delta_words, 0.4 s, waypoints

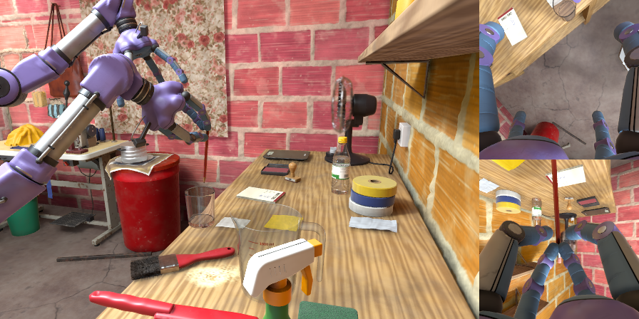R -109 144 889, 62 56 55, -17 -59 79, 19, tips 0 -27 179, 27 0 179, -2 12 181, -14 2 181. L -271 44 1024, 30 95 -10, -18 -4 -98, 195, tips 0 110 179, 110 0 179, 0 -110 179, -110 0 179. Camera 419, -1 25 97, 100 2 0

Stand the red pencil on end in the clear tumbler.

R right 1 down 51 away 5 tipaway 1 tipleft 3 close 15t500500500i500500500m496496497r505504497 L right 0
